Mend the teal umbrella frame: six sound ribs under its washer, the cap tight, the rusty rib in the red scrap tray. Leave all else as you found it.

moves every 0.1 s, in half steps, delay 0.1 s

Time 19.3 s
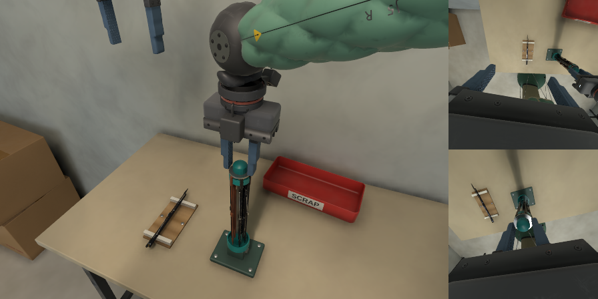C537 R509575339500600500586500450035e582480244 L461532377500600500583500444110e339500356

R500500498500608500500
R500498498500608500500
R501500496500608500500
R501500496500606500465e420444495
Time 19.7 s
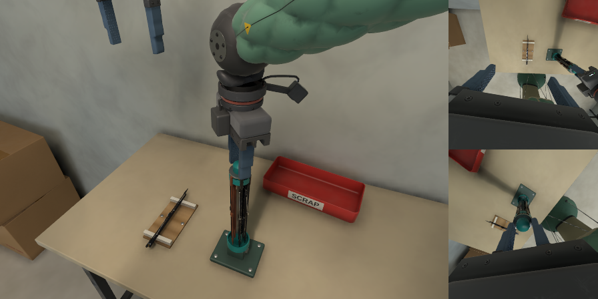C537 R509575339499600500525500403035e569468241 L461532377500600500583500444110e339500356

R501498496500544498500
R500498498500458498500
R501500496500406500500
R501500496500394502500
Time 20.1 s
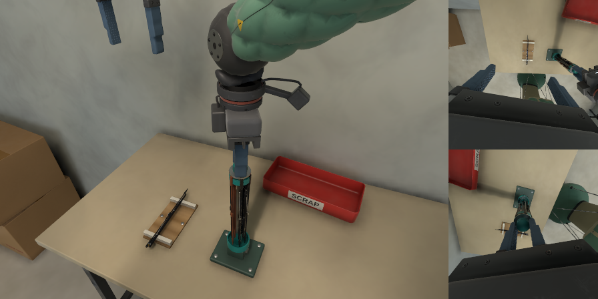C537 R509575339500600500524500403025e567465241 L461532377500600500583500444110e339499356

R501500496500392502500
R501500496500390500500e568566519
R501500496500390500500
R500500498500390500500e554566519
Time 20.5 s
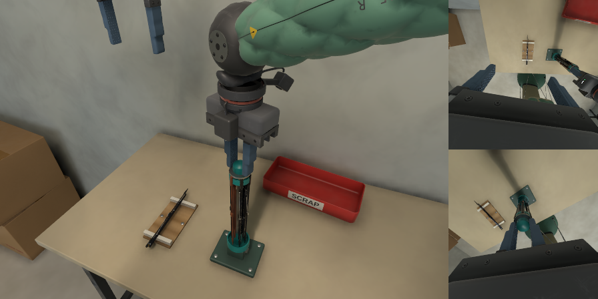C537 R509575339500600500586500449025e581478244 L461532377500600500583500444110e339499356

R500500498500392502500
R498500498500392502500e546562518
R498500498500390502500
R498500498500392502500e537560518
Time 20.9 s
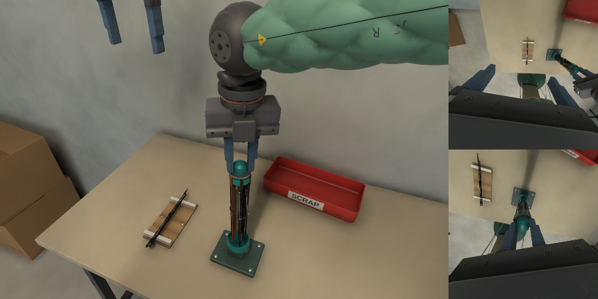C537 R509575339500600500599500516025e588488246 L461532377500600500583500444110e339500356

R498500498500392502500
R498500498500392502500e534558518
R498500498500392502500
R496500497500390502500e525556518
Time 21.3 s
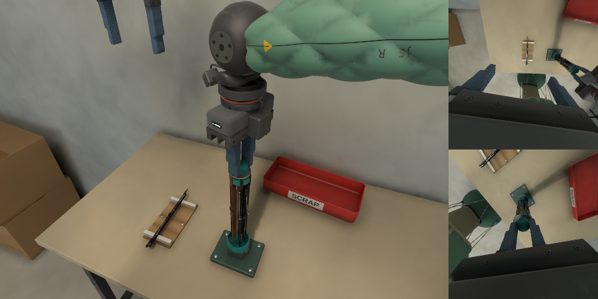C537 R509575339501600500550500586025e596501250 L461532377500600500583500444110e339499356

R496500497500390502500
R497500495500394502500e522554516
R497500495500392502500
R497500495500390502500e518550515
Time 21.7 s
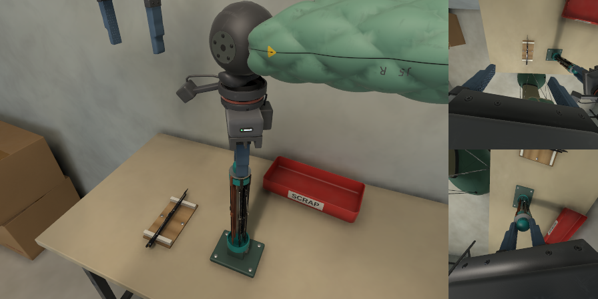C537 R509575339501600500484500599025e600509252 L461532377500600500583500444110e339500356

R497500495498392502500
R497500495498392502500e511548518
R497500495500392502500
R497500493500392500500e510546516
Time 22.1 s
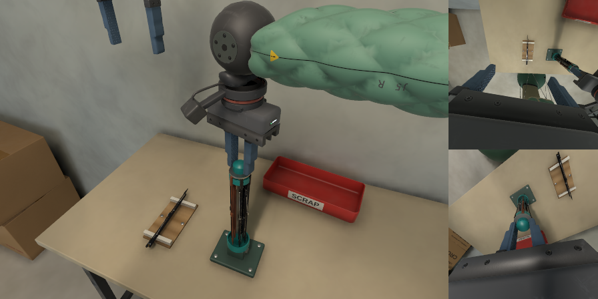C537 R509575339500600500418500557025e603519255 L461532377500600500583500444110e339500356

R497500493500392500500
R497500493498392500500e510544514
R499500494498394500500e506538513
R499500494498392500500
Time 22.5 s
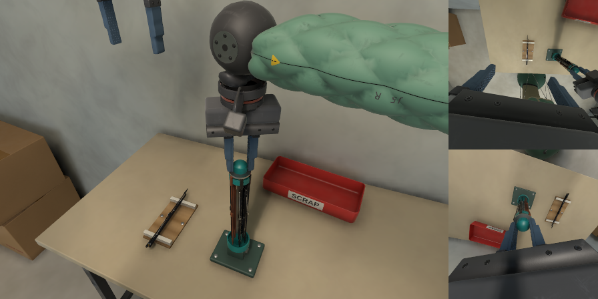C537 R509575339500600501404500473025e605529258 L461532377500600500583500444110e339500356

R499500494498422500500
R499500494500466500500
hold
hold
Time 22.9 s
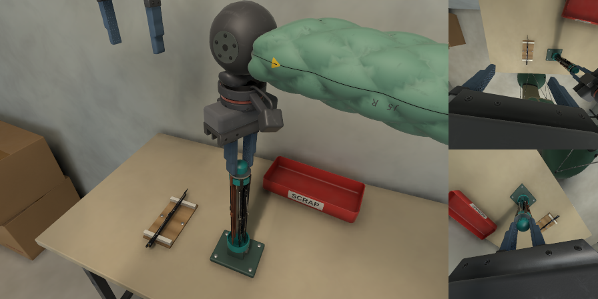C537 R509575339500600501419500441025e605533260 L461532377500600500583500444110e339500356

R501500496
hold
hold
hold
R500500498500500500500
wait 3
R501500496498546500510
R501500494498590500500e495472493
R499500494500606500500
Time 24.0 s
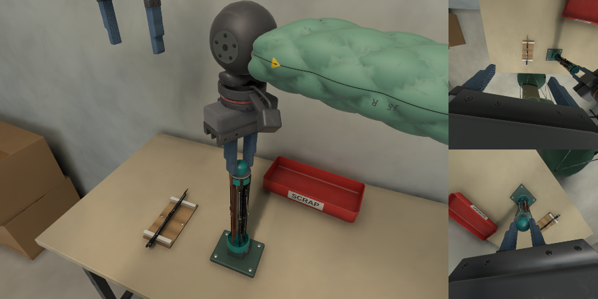C537 R509575339500600500412500452025e605533260 L461532377500600500583500444110e339500356

R501498496502606500500e496466487
R501500496500606500500
R501498496500606502500e492462488
R501500496500610502500
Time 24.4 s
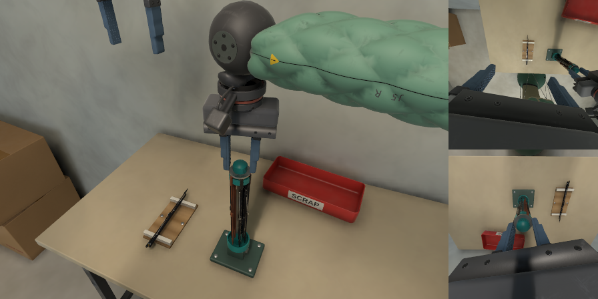C537 R509575339500600500404500526035e604525257 L461532377500600500583500444110e339500356

R500498498502608500500e490460488
R500500498500608500500
R500498498500608500500e486458489
R501500496500606500500
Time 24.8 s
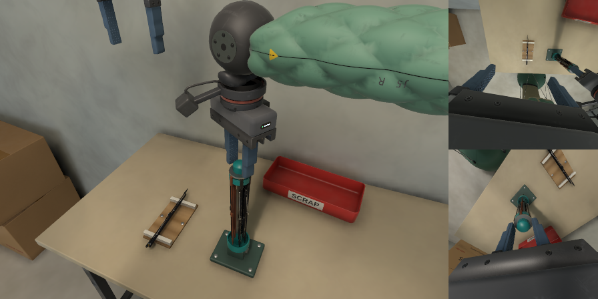C537 R509575339500600500461500592035e601514254 L461532377500600500583500444110e339500356

R501500496500606500500e484456487
R500500498500606500500
R500498498502608500500e480454486
R501500496502608500500
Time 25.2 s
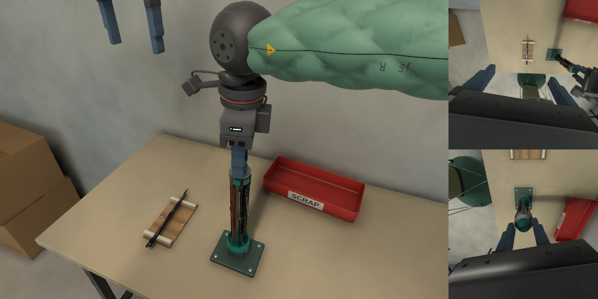C537 R509575339500600499538501593035e597504251 L461532377500600500583500444110e339500356

R501500496500606500500e476454488
R500500498500606500500
R500498498500608500500e467448488
R501500496500606500500
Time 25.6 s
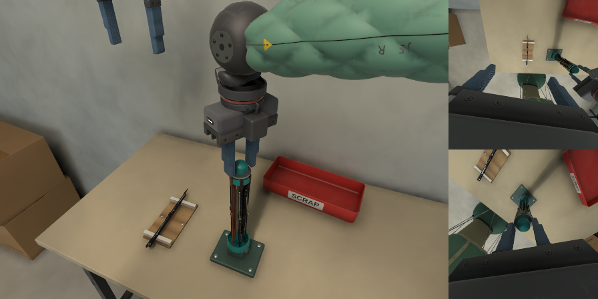C537 R509575339500600500592500538035e591493248 L461532377500600500583500444110e339500356

R501498496500606500500e464446488
R500500498500608500500
R500498498500608500500
R501500496500608500500e449444489
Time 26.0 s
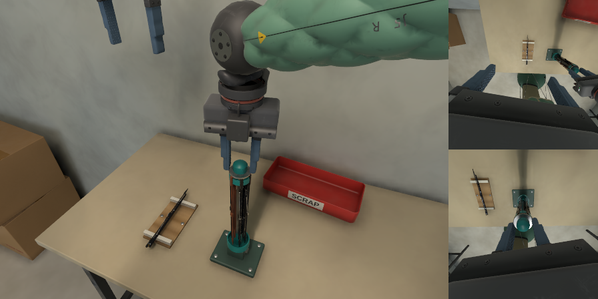C537 R509575339500600500592500462035e583482245 L461532377500600500583500444110e339500356

R501500496500608500500
R498500498500608498500
R500500498500606500500
R500498498500606500500e431444490
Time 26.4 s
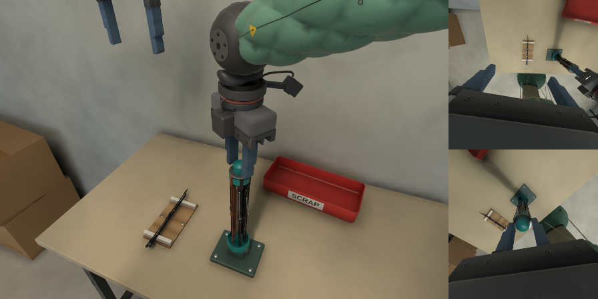C537 R509575339500600500546500411035e574472242 L461532377500600500583500444110e339500356

R501498496500592500465
R501498496500522500500
R501500496500440500500
R503502494500400500500
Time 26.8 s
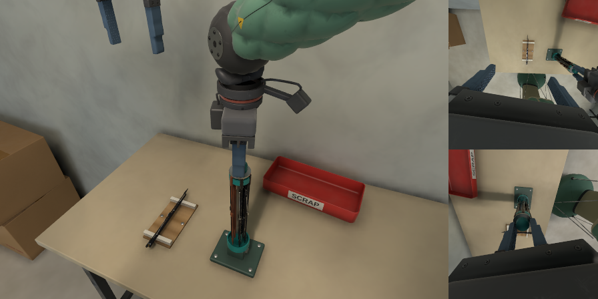C537 R508574339500600500501500400026e567466241 L460532377500600500583500444110e339500356

R503502496500390500500
R503502496500390500500e564564519
R500502498500388500500
R500502498500390500500
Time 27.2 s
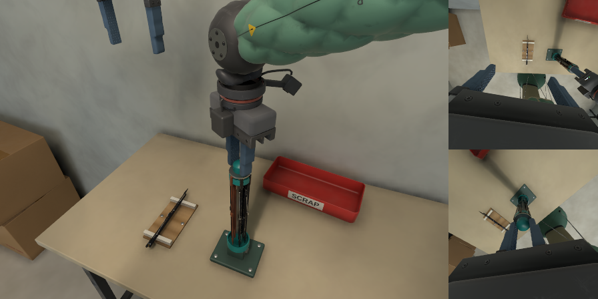C537 R509574339500600500571500430026e580478244 L461532377500600500583500444110e339500356

R500502498500390500500e552564519
R500502498500388502500
R500502498500390502500e543562519
R500500498502390502500
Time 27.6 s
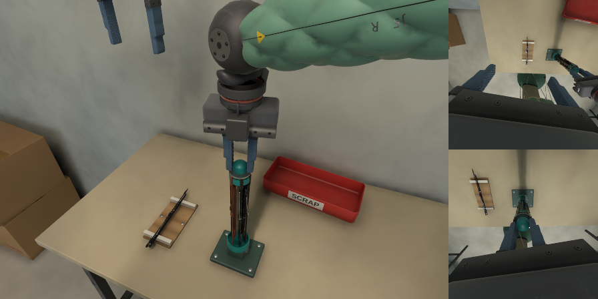C537 R509574338500600499600500501026e590490247 L461532377500600500583500444110e339500356

R498500500502388502500e535560518
R498500498500388502500
R496500497500390502500
R496500497500390502500e527558519
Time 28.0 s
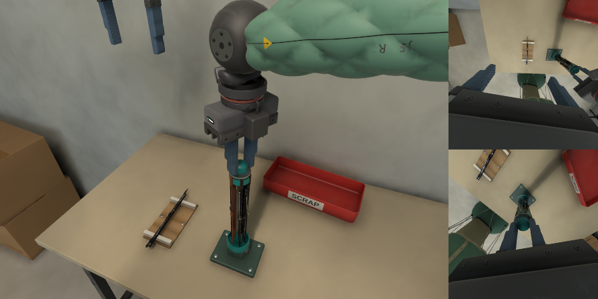C537 R509574339501600500569500572026e596502250 L461532377500600500583500444110e339500356

R496500497500390502500
R496500497500388502500e522554516
R496500497500392502500
R495500495500388502500e517554517
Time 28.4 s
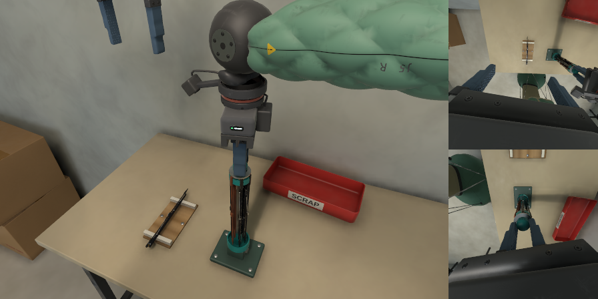C537 R509574339501600500498500600026e600511253 L461532377500600500583500444110e339500356

R495500495500388502500
R495500495498390502500e515550517
R495500493498392502500
R497500493498390502500e511548516
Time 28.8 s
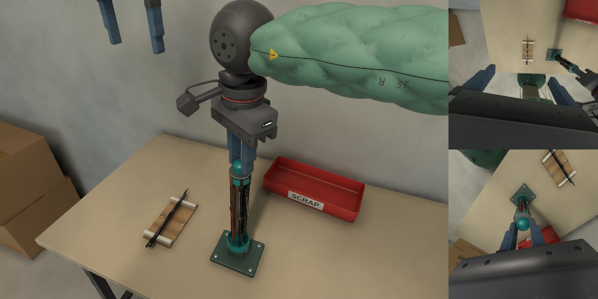C537 R509574339501600501435500576026e603518255 L461532377500600500583500444110e339500356

R497500493498390502500
R497500493498388502500e508544515
R497500491498390500500
R499500492498390500500
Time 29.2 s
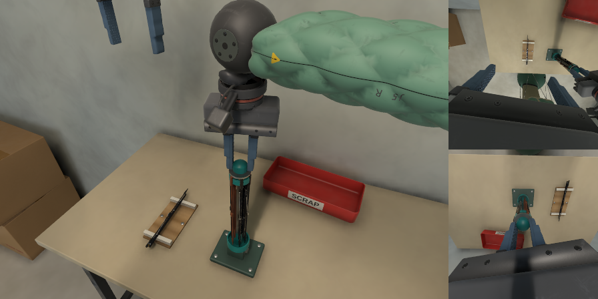C537 R509574339500600501400500497026e605529259 L461532377500600500583500444110e339500356

R499500492498398500500e504538513
R499500492498434500500
hold
hold
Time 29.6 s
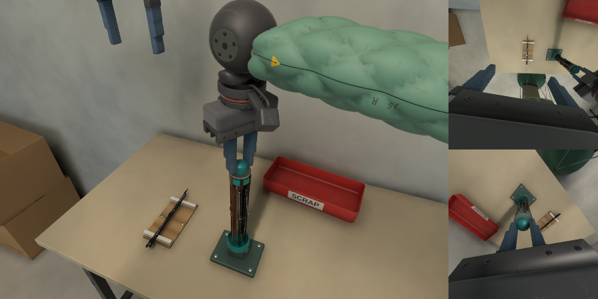C537 R509574339500600501418500442026e605534260 L461532377500600500583500444110e339500356

hold
R501500496500500500500
hold
hold
hold
R500500498
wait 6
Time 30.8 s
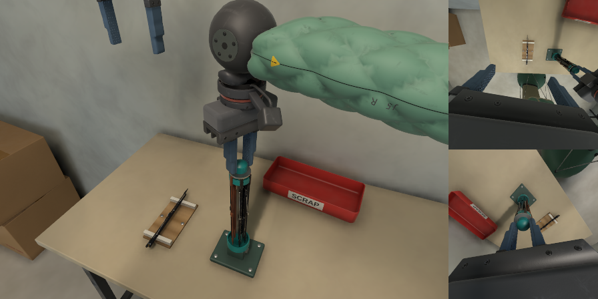C537 R509574339500600500418500442026e605534260 L461532377500600500583500444110e339500356

hold
R501500496500542500510
R501500494500586500500e497474491
R501500492500606500500
R501500494500608502500e494464487
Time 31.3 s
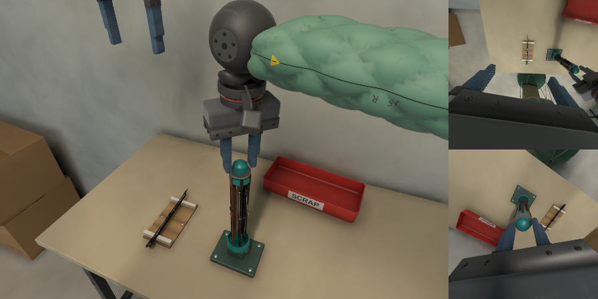C537 R509574339500600500402500479035e605531259 L461532377500600500583500444110e339500356

R501500496500606502500
R500500498500606500500e491464490
R500500498500606500500
R500500498500606500500e489462490
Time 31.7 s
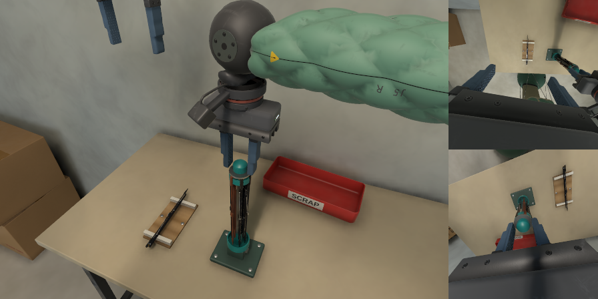C537 R509574339500600500416500554036e604523257 L461532377500600500583500444110e339500356

R501500496500608500500
R501498496500610500500e488458488
R501500496500606500500
R500500498502606500500e484458489
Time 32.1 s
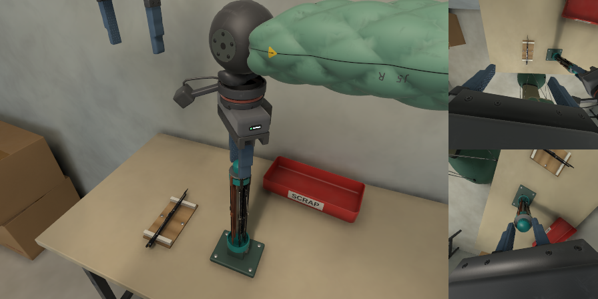C537 R509574339500600499489501599036e601512253 L461532377500600500583500444110e339500356

R500500498502608500500
R501500496500608500500e480454486
R501500496500608500500
R500498498500608500500e476450488
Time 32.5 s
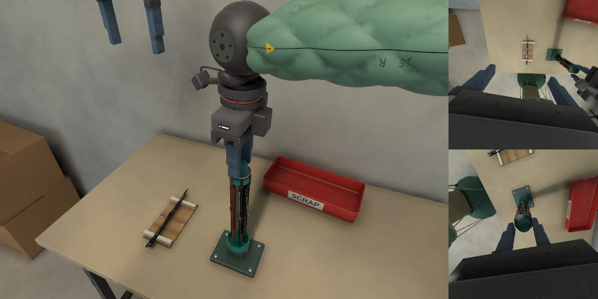C537 R509575339500600500562500578036e596502250 L461532377500600500583500444110e339500356

R500500498500608500500
R500500498500606500500e471450489
R500500498502608500500
R501498496502608500500
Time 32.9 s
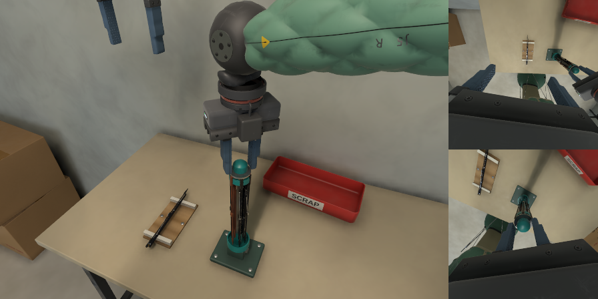C537 R509575339500600500599500510036e590491247 L461532377500600500583500444110e339500356

R501500496500608500500e460448487
R501500496500608500500
R498498498500606500500
R500498498500608500500e447442491
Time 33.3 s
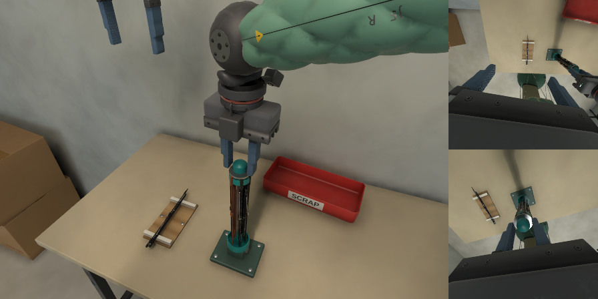C537 R509575339500600500577500436036e581479244 L461532377500600500583500444110e339500356

R500500498500606500500
R501500496500606500500
R501500496500606500500e432446493
R500500498500592500464
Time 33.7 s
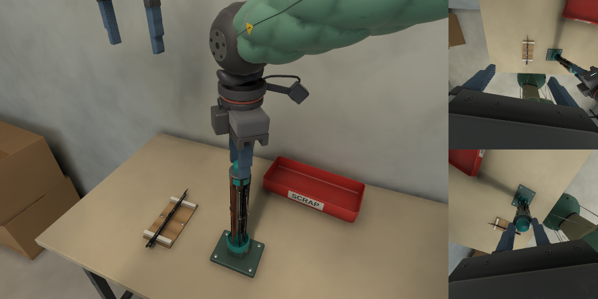C537 R509575339500600500519500402036e572470242 L461532377500600500583500444110e339500356

R498500498500520500500
R501500496500440500500
R505500497500402500500
R503500496500392500500e566562517
